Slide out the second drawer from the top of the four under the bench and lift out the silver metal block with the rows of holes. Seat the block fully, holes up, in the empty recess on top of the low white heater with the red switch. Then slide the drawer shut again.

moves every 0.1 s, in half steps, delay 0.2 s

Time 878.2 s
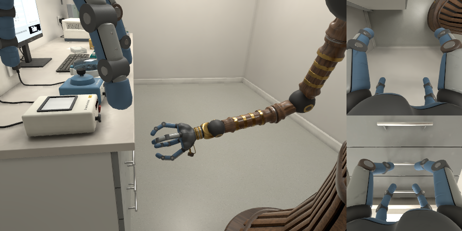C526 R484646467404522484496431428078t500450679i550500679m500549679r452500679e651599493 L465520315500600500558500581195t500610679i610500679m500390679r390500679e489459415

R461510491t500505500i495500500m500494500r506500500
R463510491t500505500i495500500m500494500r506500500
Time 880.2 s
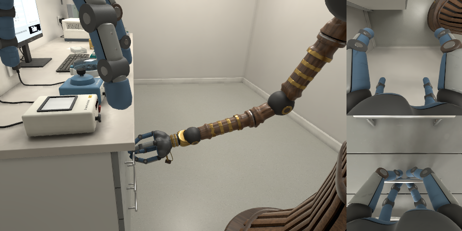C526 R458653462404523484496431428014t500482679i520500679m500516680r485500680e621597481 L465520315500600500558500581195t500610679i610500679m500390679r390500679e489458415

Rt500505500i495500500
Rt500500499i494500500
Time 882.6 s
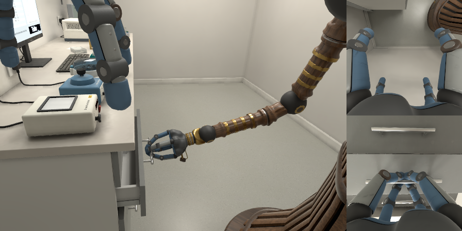C526 R477653465405523480499431427001t500490677i508501677m500510677r491500677e641599490 L464520315500600500558500581195t500610679i610500679m500390679r390500679e489459415

R584498517500486500500
R600498518500482500500
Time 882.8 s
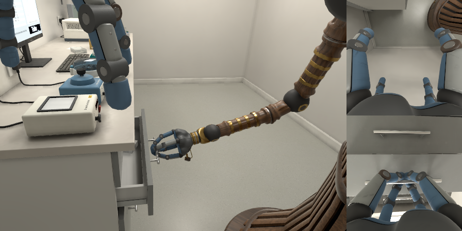C526 R483653466405522477501431428000t500490677i508501677m500510677r491499677e646598495 L465520315500600500558500581195t500610679i610500679m500390679r390500679e489458415

R608498519501480502500
R608498519501480502500
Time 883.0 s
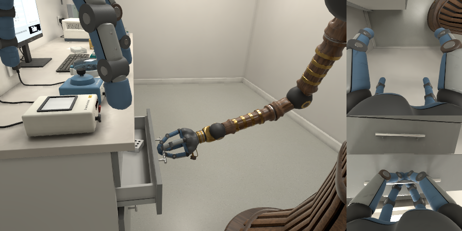C526 R492654467406523473504431428000t500490676i508501677m500510677r491499677e653596501 L465520315500600500558500581195t500610679i610500679m500390679r390500679e489458415

R604498521500480500500
R603498519500480500500
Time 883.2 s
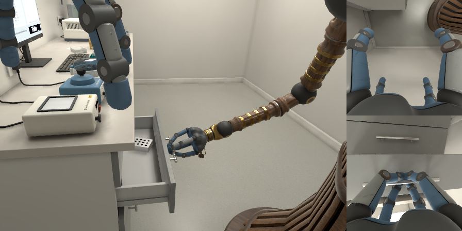C526 R503653469408523468508431428000t500490677i508501677m500510677r491499677e661593508 L465520315500600500558500581195t500610679i610500679m500390679r390500679e489458415

R603498519500480500500
R601498520499482503500
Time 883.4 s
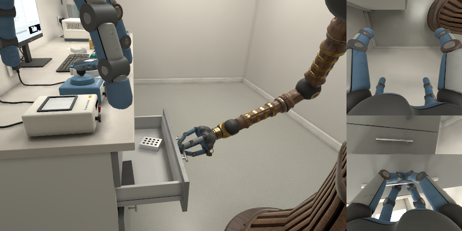C526 R514653471410523462513431429001t500489677i508500677m500510677r491500677e668588514 L465520315500600500558500581195t500610679i610500679m500390679r390500679e489459415

R597500520499484503500
R586498516500486500500
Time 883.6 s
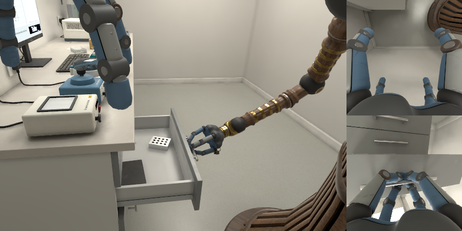C526 R525653472413523456517431430001t500489677i508500677m500510677r491499677e675584520 L465520315500600500558500581195t500610679i610500679m500390679r390500679e489459415

R572498514500488500500
R556500512
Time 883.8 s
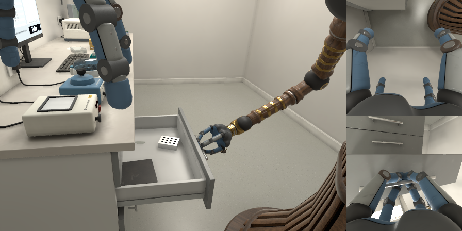C526 R536654474415522452521431431001t500490677i508501677m500510677r491499677e681580523 L465520315500600500558500581195t500610679i610500679m500390679r390500679e489459415

R539500509501494502500t500517489i473500480m500474481r526501481
R525498506t500519488i470500478m500471479r529501479
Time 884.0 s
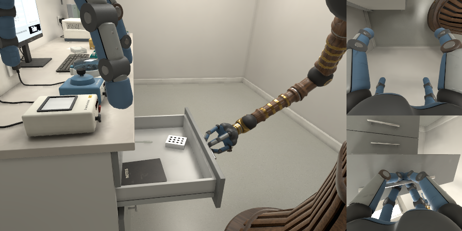C526 R544653475417523449523431432001t500489677i508500677m500510677r491499677e686576526 L465520315500600500558500581195t500610679i610500679m500390679r390500679e489459415

R512498503500496500500
hold
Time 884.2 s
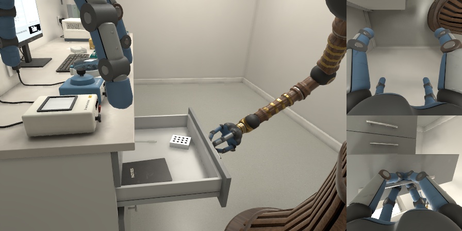C526 R548654476418522447525431432001t500489677i508500677m500510677r491500677e688575526 L465520315500600500558500581195t500610679i610500679m500390679r390500679e489459415

Rt500519487
hold
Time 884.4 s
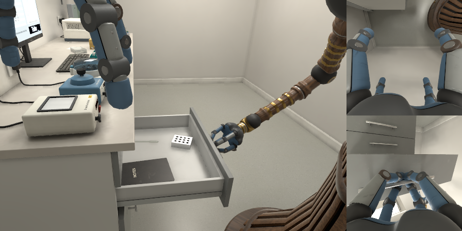C526 R550653476419523447525431432001t500490677i508501677m500510677r491500677e689574527 L465520315500600500558500581195t500610679i610500679m500390679r390500679e489459415

R502498499
hold
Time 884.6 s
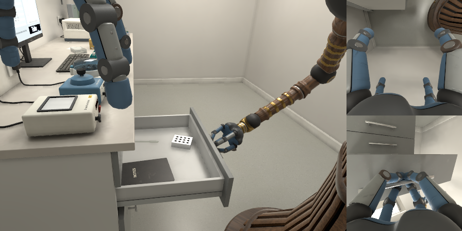C526 R550654476419523446526431432001t500490677i508501677m499510677r491500677e688574527 L465520315500600500558500581195t500610679i610500679m500390679r390500679e489459415

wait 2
R502498499500500500500t500518487i471499478m501472479r528500479 L506500513500502500500t500497500i496500500m500504500r504500500
Rt500507493i485499487m501485488r515500488 L511504530500506500500t500491500i491500500m500509500r509500500
Rt500488501i510499498m500509499r490500499 L518508553500512500500t500488500i488500500m500512500r512500500
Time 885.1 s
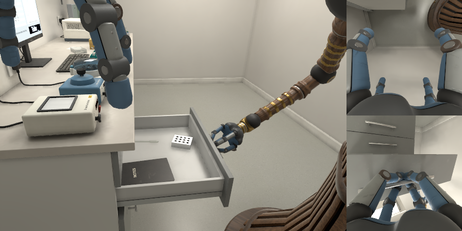C526 R550654476419523446526431432001t500490677i508501677m499510677r491500677e688574527 L465520315500600500558500581195t500610679i610500679m500390679r390500679e489459415

Rt500482502i524499502m500526503r478500502 L525512574500514500500t500490500i489500500m500511500r511500500e545506570
Rt500478503i523499502m500524503r476500503 L530516590500516500500t500492500i489500500m500511500r511500500
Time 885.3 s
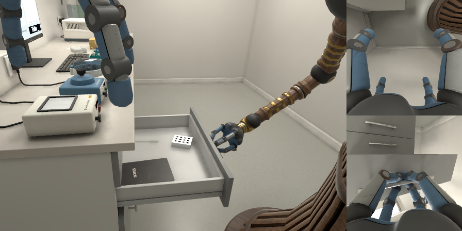C526 R550653476419523446525431432001t500489677i508500677m499510677r490499677e689574527 L465521318500600500560500580192t500606679i606500679m500394679r394500679e491459418

Rt500484502i521500504m500521503r481500503 L531520598500518500500t500495500i489500500m500511500r511500500
Rm500509500 L529526599500520500500t500495500i489500500m500511500r511500500e572520586
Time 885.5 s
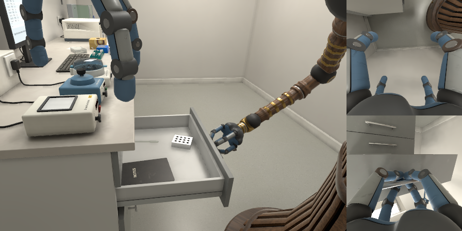C526 R550654476419523446525431432016t500480677i515499675m499516676r484499676e689574527 L468522326500600500564500576176t500598679i598500679m500402679r402500679e496460426

Rm500503500r493500502 L528528597502520499500t500494500i489500500m500511500r511500500e576518582
R500498500i502500500r493501502 L528530595502518499500t500493500i489500500m500511500r511500500e580520576
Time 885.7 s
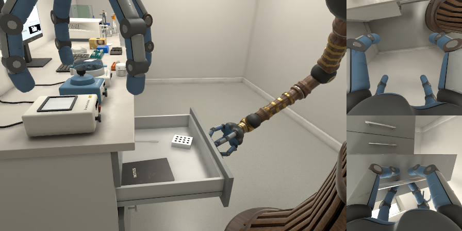C526 R550654476419523446526431432045t500467679i530499678m499533679r471499677e689574528 L471524337500600499570501572165t500594679i591500679m500409679r409500679e503462435

R503498501t500501500i500501500m501499501r492501503 L528532595502516499500t500492500i488500500m500512500r512500500
R505498502 L528534595502516499500t500491500i488500500m500512500r512500500
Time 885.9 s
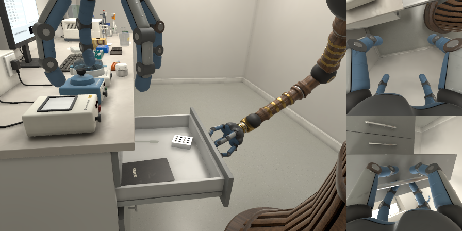C526 R550654476419522446526431432051t500465679i535499679m499536678r470499677e689574527 L475528351499600499576501565153t500590679i583500679m500417679r417500679e517465449

R507500501m501499500r493501502 L528536595502518499500t500491500i488500500m500512500r512500500
R506500499r494500502 L527538593502518499500t500491500i488500500m500512500r512500500e594532556
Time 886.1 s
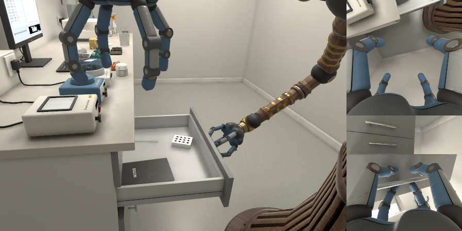C526 R551653476419522446526431432051t500465679i535499679m499536679r468500678e689573528 L477531359499600499579501561144t500586679i578500679m500422679r422500679e521467453

R506498499 L529540592502516499500t500491500i495500500m500505500r505500500e597526548
R506498499r498500501 L528542591502516499500t500491500i495500500m500505500r505500500e595528540
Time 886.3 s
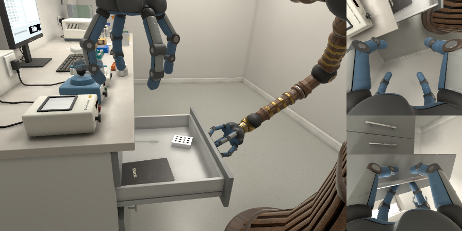C526 R552654477419522446526431432049t500466679i535500679m500535679r463501679e690573527 L481536373499600499584501554128t500579679i569500679m500431679r431500679e537472463

Rr502500499 L526542591502516499500t500489500e598532537
Rr504500499 L525544590502516499500t500498499i495500499m500505499r505500499e598534532
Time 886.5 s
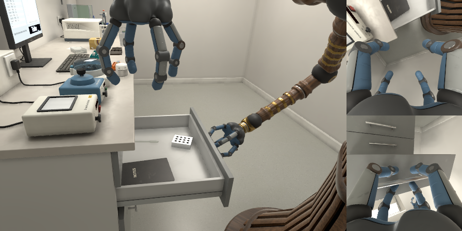C526 R552653477419522446526431432049t500466679i535500679m500535679r461501680e690573527 L484540380499600499586501550120t500575679i565500679m500435679r435500679e543474466

R501498497 L525546590502516499500t500491499i484500497m500517497r516500497e591532522
L527548589502514499500t500497500i500500499m500500499r500500499e594534519
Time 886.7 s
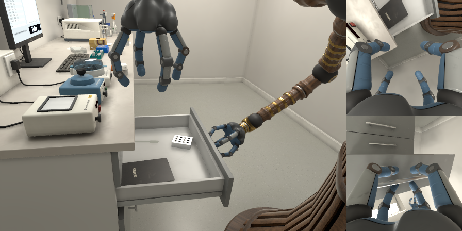C526 R553654477419522446526431432049t500466679i535500679m500535679r461501680e690573527 L487545391500600499589501545113t500569679i564500679m500436679r436500679e554478470

L527548589502514499500t500492499i494500499m500506499r506500499e592532513
L526550587502516499500t500500501i508500502m500491502r492500502e585530508
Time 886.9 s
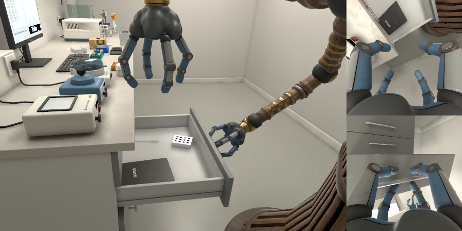C526 R553653477419522446526431432049t500466679i535500679m500535679r464500679e690573527 L490550401500600499592500539106t500567679i559500678m500441678r441500678e565482472

L524550586503516501500
L524552586503516501500t500502501i506500501m500494501r494500501
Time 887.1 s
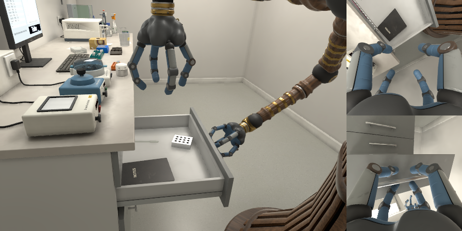C526 R553653477419522446526431432049t500466679i535500679m500535679r464500679e690573527 L493555411500600499594500535100t500562679i557500678m500443678r443500678e576485474

L525552585503516501500
Re496500502 L525554585502514499500e564526495
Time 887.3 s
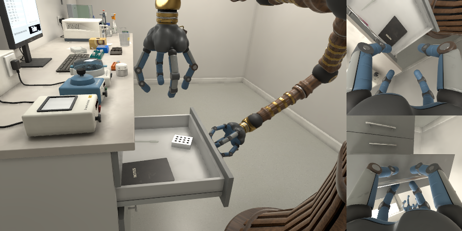C526 R553653477419522446526431432049t500466679i535500679m500535679r464500679e690573528 L495561421500600499596500529103t500562679i560500679m500440679r440500679e585489474

L525556583502514499500e554520493
L524558581503516501500
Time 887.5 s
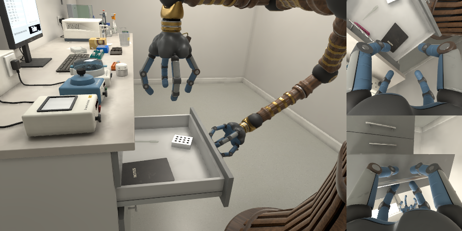C526 R553653477419522446526431432049t500466679i535500679m500535679r464500679e690573528 L498567431500600499597500523106t500563679i562500679m500438679r438500679e593493474

L524560581503516501500
L523562580502514499500
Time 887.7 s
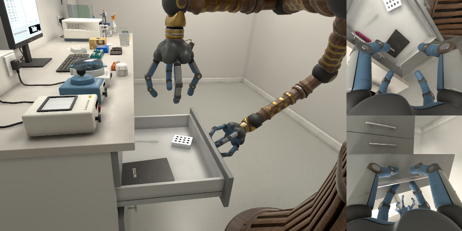C526 R553653477419523446526431432049t500466679i535500679m500535679r464500679e690573528 L501574441500600499598500518106t500563679i563500679m500437679r437500679e599496473

L522562578502514499500e529526491
L522564578503516501500
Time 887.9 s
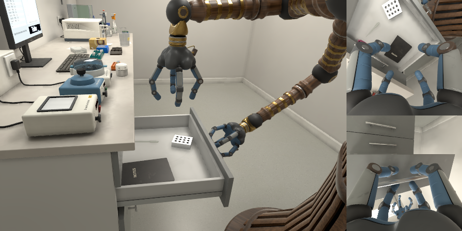C526 R553653477419523446526431432049t500466679i535500679m500535679r465500679e690573528 L504580450500600499599500512106t500563679i563500679m500437679r437500679e605500472

L521566576503516501500
L522570573503516501500
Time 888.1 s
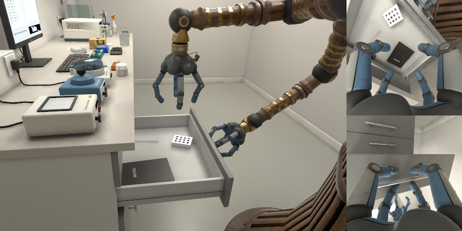C526 R553653477419522446526431432049t500466679i535500679m500535679r465500679e690573528 L506588459501600499600500506106t500563679i563500679m500437679r437500679e608503471

L520572572503516501500e509536491
L520576568503516501500e503536492
